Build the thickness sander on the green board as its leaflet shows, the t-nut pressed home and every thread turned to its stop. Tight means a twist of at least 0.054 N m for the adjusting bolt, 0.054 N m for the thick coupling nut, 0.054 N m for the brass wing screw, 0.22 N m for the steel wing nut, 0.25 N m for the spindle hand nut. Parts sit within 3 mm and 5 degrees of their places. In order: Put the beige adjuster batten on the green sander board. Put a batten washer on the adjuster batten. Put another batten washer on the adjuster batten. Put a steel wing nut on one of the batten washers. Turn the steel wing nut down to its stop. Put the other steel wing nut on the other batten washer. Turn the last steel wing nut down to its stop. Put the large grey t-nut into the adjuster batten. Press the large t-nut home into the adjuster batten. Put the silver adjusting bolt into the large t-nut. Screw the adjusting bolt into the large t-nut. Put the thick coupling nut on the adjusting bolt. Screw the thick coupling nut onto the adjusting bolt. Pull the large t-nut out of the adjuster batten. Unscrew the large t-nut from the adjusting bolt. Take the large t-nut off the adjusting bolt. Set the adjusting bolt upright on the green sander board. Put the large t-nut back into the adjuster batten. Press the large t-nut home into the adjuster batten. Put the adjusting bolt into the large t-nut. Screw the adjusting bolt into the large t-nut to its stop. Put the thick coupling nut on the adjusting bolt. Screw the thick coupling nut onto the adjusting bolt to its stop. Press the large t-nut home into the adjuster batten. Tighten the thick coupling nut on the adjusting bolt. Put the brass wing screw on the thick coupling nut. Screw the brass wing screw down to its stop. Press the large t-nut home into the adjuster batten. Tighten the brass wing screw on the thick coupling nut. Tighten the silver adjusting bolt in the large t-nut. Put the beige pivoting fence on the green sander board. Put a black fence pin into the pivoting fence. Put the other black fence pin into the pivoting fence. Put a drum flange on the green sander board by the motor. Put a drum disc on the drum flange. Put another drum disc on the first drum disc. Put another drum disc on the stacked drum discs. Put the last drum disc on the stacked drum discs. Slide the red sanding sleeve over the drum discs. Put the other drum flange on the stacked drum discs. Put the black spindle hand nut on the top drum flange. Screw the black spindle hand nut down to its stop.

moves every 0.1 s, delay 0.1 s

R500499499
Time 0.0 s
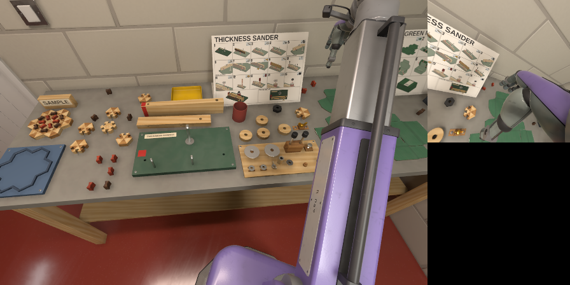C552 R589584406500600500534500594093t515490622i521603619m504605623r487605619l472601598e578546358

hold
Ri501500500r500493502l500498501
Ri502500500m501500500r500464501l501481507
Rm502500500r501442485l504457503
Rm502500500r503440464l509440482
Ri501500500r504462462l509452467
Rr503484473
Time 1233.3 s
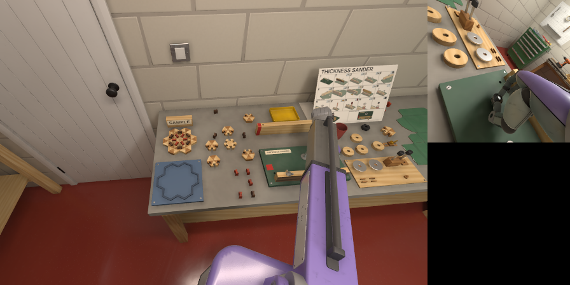C552 R628698379500600500565500424000t518533603i519562604m507532573r492528565l483530558e600644377

R501502499500445500500
R501502499501444500500
R501502499501445500500
R501502499501445500500
R501502500501445499500
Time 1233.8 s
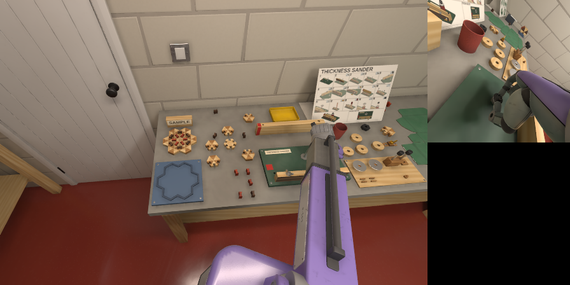C552 R629698379499600499600501508000t518533603i519563604m507533571r492528564l483531557e592643354

R501502500501446500500
R501502500501447500500
R501503500501449500500
R501503500501450500500
R500502501501449501500
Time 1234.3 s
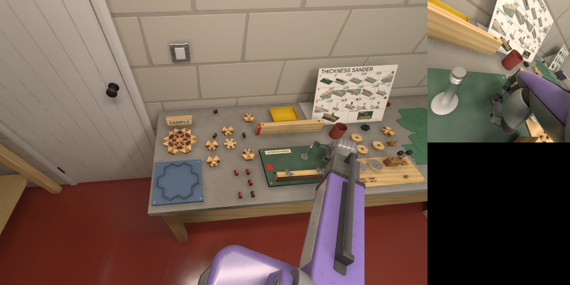C552 R629698380500600499555501583000t518533603i519562604m507533571r492528564l483531557e602642335

R500502501501446501500
R500502501501445501500
R500502501501444501500
R499502501501445501500
R499502501500444501500
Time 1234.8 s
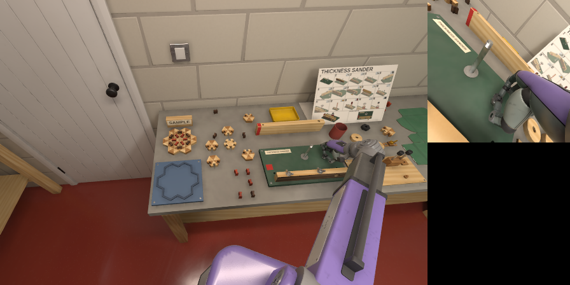C552 R629698380501600500466500594000t518533603i519562603m507533571r492528564l483531557e623643336

R499502501500445501500
R498502500499445501500
R498502500499444501500
R498502500499444501500
R499502500499449501500
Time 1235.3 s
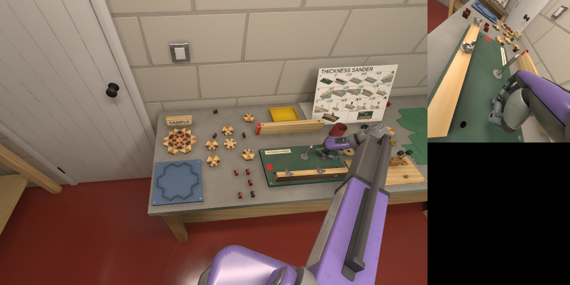C552 R628698381501600501404500527000t518533603i519562603m507533571r492528564l483531557e639643355

R499502499499457500500
R499502498499471500500
R499502499499486500500
R500502499
hold
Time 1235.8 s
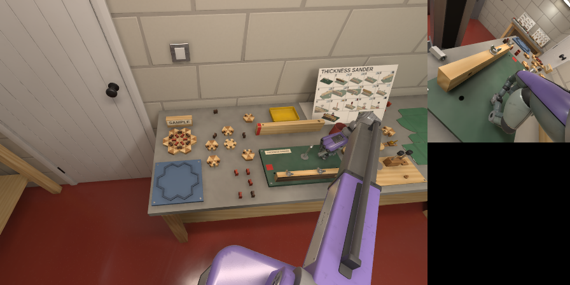C552 R628698381500600500403500475000t518533603i519562603m507533571r492528564l483531557e639644371

hold
Rt500501500i500498500m500500499r500500499
R500501499i500499500m500500499r500500499
R500500499t500499500i500501500m500500501r499500500l499500500
Rm500500501r499500500l499500500
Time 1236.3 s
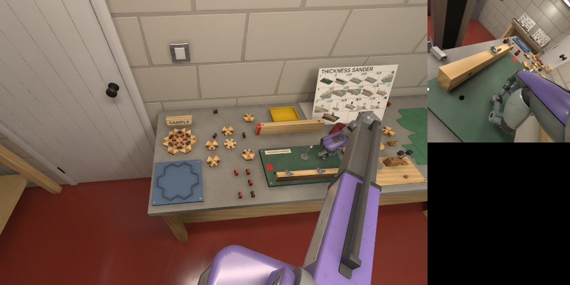C552 R628698381500600500403500475000t518533604i519562603m507533570r492528564l483531557e639644371

Rt500498500i500502500r500500499l501500500
Rt500498500i500502501r501500500l501500500
Rt500496500i499505501
Rt499493500i498509502m500501506r500501504l500501504
Rt499493501i498511502m500502509r500501506l500500506
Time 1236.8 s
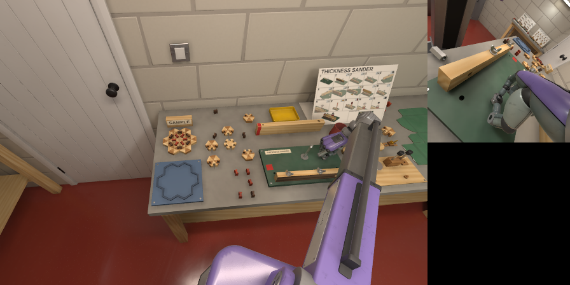C552 R628698381500600500403500475005t518529604i519565603m507533571r492528564l482531556e639644371

Rt499496500i498510502m500502509l500500509
Ri499504501m499503508r499502508l501499508
Ri500499500m499502507l500501507
R500499499501501500500i501497500r499502506l500502506
R500499498501515500500l500501502
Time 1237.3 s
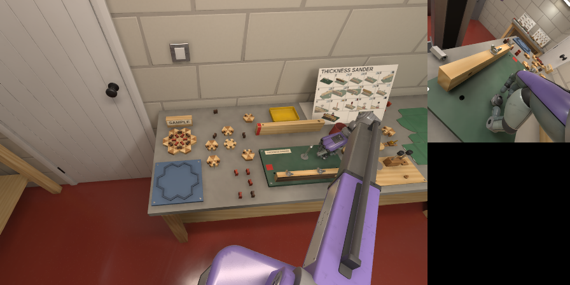C552 R628698381500600500403500475016t517524604i517575605m506536585r491531575l482531568e639644371

R501499498500533500500i500498500l500501502
R502500498500548500500
R502499498500555500500
R501499498501558500500
R501498498501560500500
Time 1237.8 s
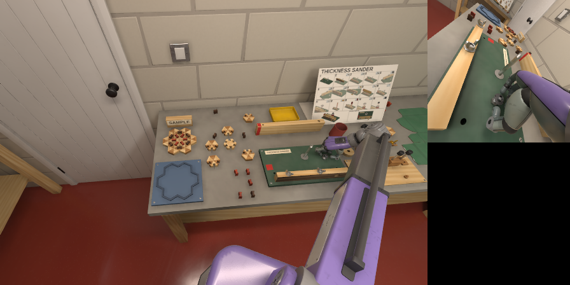C552 R628699380500600499409501541015t517524604i517572605m506536586r491532578l481532570e640644356

R501499498501561500500
R500499497501560500500
R500499497501559499500
R500498497501559499500
R500498498501557499500
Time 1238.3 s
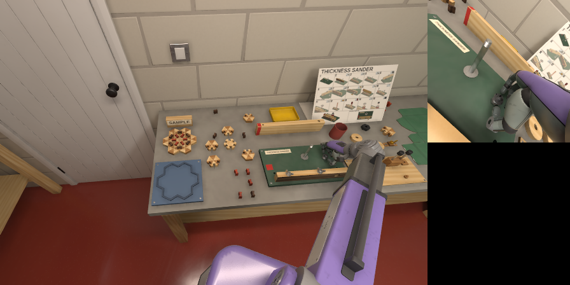C552 R629699380499600499489501599015t517524604i517572605m506536586r491532578l481532570e623643335

R499499499501554498500
R499499499501552498500
R498499499500550498500
R498498499500551499500
R499498500500554499500
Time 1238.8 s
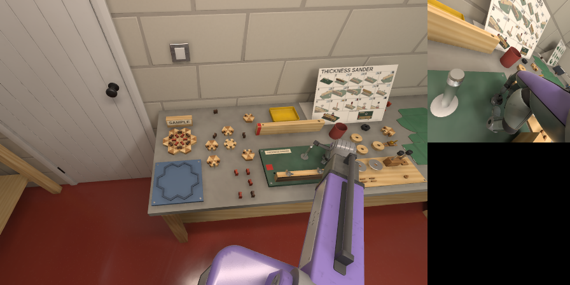C552 R628699379498600500572501569015t517524604i517572605m506536586r491532578l481532570e601643335

R500498500500558498500
R500499500499560498500
R499499500499560499500
R499499500499560499500
R499498500499560499500
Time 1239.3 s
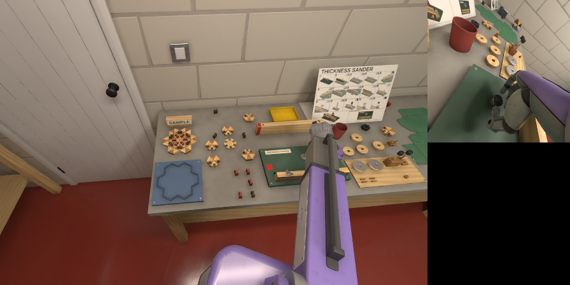C552 R628699379499600502597501477015t517524604i517572605m506536586r491532578l481532570e591643355

R499499500498560500500
R499499501498558501500
R500499501499550501500
R500498500499538501500
R500498499499521501500
